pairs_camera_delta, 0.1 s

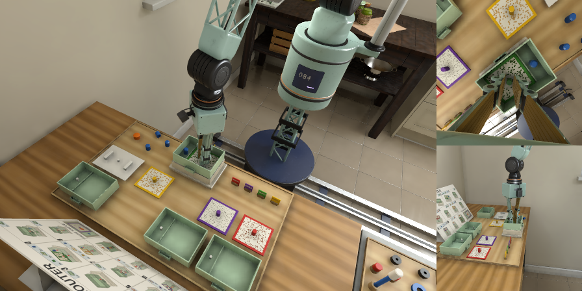R -51 36 912, -9 68 73, -28 -72 64, 20. Base. Camera 784, 9 -67 -73

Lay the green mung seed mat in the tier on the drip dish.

position x=+0 y=+0 z=+0 rotation rx=-0.1 ry=+0.0 rz=+0.0 grip=+7
